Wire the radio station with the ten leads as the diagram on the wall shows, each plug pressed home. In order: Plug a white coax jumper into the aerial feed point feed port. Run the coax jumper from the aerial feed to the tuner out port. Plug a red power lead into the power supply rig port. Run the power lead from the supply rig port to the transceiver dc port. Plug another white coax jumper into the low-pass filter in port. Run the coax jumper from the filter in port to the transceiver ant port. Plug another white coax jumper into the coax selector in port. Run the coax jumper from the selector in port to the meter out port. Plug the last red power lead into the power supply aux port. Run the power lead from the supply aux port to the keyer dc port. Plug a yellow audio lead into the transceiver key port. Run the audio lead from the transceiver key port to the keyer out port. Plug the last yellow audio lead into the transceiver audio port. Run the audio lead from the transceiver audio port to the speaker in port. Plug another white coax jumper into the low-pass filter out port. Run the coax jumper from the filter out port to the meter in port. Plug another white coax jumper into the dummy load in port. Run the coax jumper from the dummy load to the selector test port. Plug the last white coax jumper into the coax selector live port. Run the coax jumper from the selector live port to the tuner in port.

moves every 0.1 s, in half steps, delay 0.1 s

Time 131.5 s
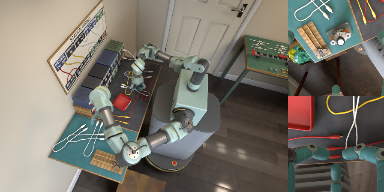C556 R505771448500600500563500577024t500480633i517510633m483510633e527730512 L462720357500600500525500597142t500582647i571459647m429459647e496683299

R502514476500400500500e487524480
R502512479500406500500e489516485
R503510483500424500500e491516484
R503506489500444500500e495512491
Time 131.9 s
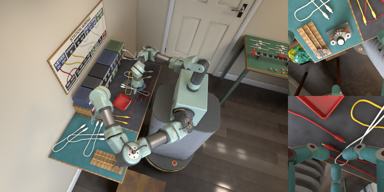C556 R505773445500600501516499599024t500480633i517510633m483510633e525732509 L462720357500600500525500597142t500582647i571459647m429459647e496684299

R503502494500468500500e497512494
hold
hold
hold
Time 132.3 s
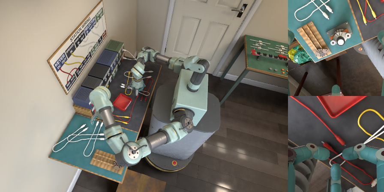C556 R505774444500600501507499600024t500480633i517510633m483510633e525734508 L462720357500600500525500597142t500582647i571459647m429459647e496684299

R503508500499500501500
R504524502
R507550502
R507570502500498500500
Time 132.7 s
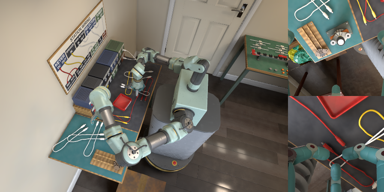C556 R505777444500600500506500600024t500480633i517510633m483510633e526737508 L462720357500600500525500597142t500582647i571459647m429459647e496684299

R508582500
R507580502
R507568502
R506552503
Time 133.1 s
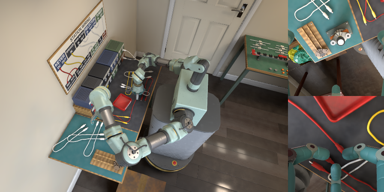C556 R506791444500600500505500600024t500480633i517510633m483510633e530750507 L462720357500600500525500597142t500582647i571459647m429459647e496684299

R504538502499500501500e523550492
R503530500
R503522500
R500514500
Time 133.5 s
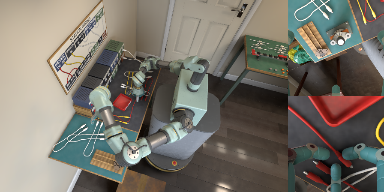C556 R506798445500600500505501600024t500480633i517510633m483510633e534758506 L462720357500600500525500597142t500582647i571459647m429459647e496684299

hold
hold
R503500500
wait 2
Rt500505500i496497500m504498500
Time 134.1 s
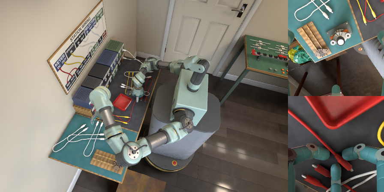C556 R506798445500600500506500600024t500480633i517510633m483510633e534758506 L462720357500600500525500597142t500582647i571459647m429459647e496684299

hold
Ri496498500m504498500
Rt500504500i496498500m504497500
Rt500504500i496498500m504497500
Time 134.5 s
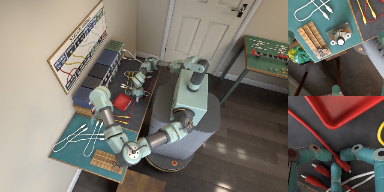C556 R506798445500600500506500600015t500484633i513508633m486508632e534758506 L462720357500600500525500597142t500582647i571459647m429459647e496684299

Rt500504500i500501500m499500500
Rt500504500i501501500m499501500
Rt500505500
Rt500505500
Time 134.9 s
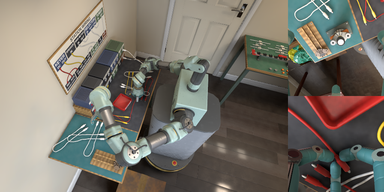C556 R506798445500600500505500600011t500489633i513508633m487507632e534758506 L462720357500600500525500597142t500582647i571459647m429459647e496684299

Rt500505500
Rt500505500
Rt500505500
Rt500501499i498499499m502499499
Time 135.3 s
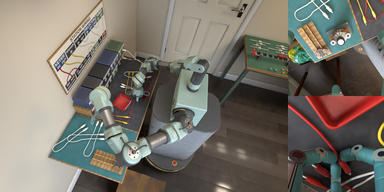C556 R506798444500600499505501600008t500495633i514508633m487507632e534758506 L462720357500600500525500597142t500582647i571459647m429459647e496684299

Rt500502498i495496498m505497498
Rt500504496i492495495m508496495
Ri492495495
R503496500t500504497i494496496m504498497
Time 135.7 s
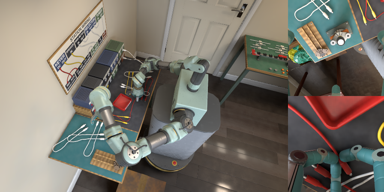C556 R506798445500600500505500600003t500496632i512508632m491505630e534758506 L462720357500600500525500597142t500582647i571459647m429459647e496684299

R503490500t500503498i495496497m502499499
R503480500
R503468500
R503458500
